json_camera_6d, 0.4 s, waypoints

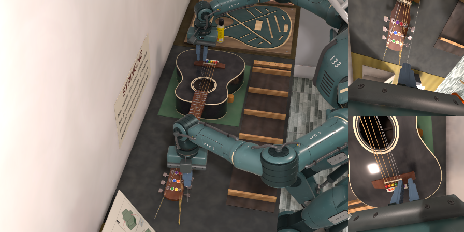R 109 -232 2097, 0 73 68, -97 -16 17, 13. L 40 195 1588, 2 78 62, 99 7 -12, 0. Base. Camera 2086, -2 -73 -69
{"right": {"position": [0.109, -0.232, 2.097], "rotation": [-0.236, 0.666, -0.708, -0.972, -0.160, 0.174], "gripper": 0.013}, "left": {"position": [0.040, 0.195, 1.588], "rotation": [0.140, -0.617, 0.774, 0.990, 0.069, -0.124], "gripper": 0.000}, "base": [0.000, 0.000, 0.000]}

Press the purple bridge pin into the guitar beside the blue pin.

{"right": {"position": [0.109, -0.219, 2.108], "rotation": [-0.236, 0.665, -0.709, -0.972, -0.159, 0.175], "gripper": 0.013}, "left": {"position": [0.040, 0.197, 1.588], "rotation": [0.140, -0.617, 0.774, 0.990, 0.069, -0.124], "gripper": 0.000}, "base": [0.000, 0.000, 0.000]}
